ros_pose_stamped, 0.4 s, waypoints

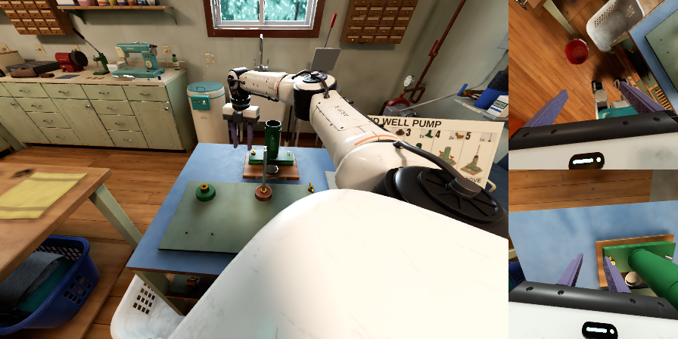R 532 -572 77, 0 0 -100, -95 -32 0, 50. L 337 159 288, 0 0 -100, 0 -100 0, 128. Base. Head -55 40. Camera 119 -69 494, 44 -63 -64, -82 -58 0
right_pose: {position: {x: 0.5319, y: -0.5716, z: 0.0769}, orientation: {x: -0.811, y: 0.585, z: 0.002, w: 0.001}}
right_gripper: {position: 0.0504}
left_pose: {position: {x: 0.3374, y: 0.1589, z: 0.2884}, orientation: {x: 1.000, y: 0.001, z: 0.001, w: 0.001}}
left_gripper: {position: 0.1280}
base: {forward: 0.0000, left: 0.0000, turn_left: 0.000}
head: {pan: -0.957, tilt: 0.701}

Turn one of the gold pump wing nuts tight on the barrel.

right_pose: {position: {x: 0.5093, y: -0.5963, z: 0.0761}, orientation: {x: -0.812, y: 0.584, z: -0.001, w: 0.000}}
right_gripper: {position: 0.0505}
left_pose: {position: {x: 0.3376, y: 0.1585, z: 0.2881}, orientation: {x: 1.000, y: 0.001, z: 0.000, w: 0.001}}
base: {forward: -0.0002, left: 0.0000, turn_left: -0.001}
